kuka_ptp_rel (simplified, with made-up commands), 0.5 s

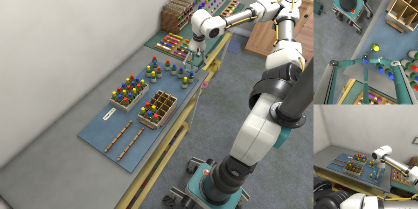R joints 133 70 -123 135 100 -84 56, 446 -299 931, 0 0 -100, 100 9 0, 29, tips 0 -21 199, 18 11 199, -18 11 199. Torso joints 287. Base. Camera 106 448 1666, 38 -47 -80, -78 -62 0

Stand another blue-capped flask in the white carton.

PTP_REL {A1 -3.71, A2 0.32, A3 -0.59, A4 0.57, A5 -3.83, A6 2.13, A7 0.71}
GRIP(14.4)
SET_thumb({thumb_x 0.0, thumb_y 6.8, thumb_z 0.0})
SET_index({index_x -7.0, index_y -3.5, index_z 0.1})
SET_middle({middle_x 6.9, middle_y -2.9, middle_z 0.1})
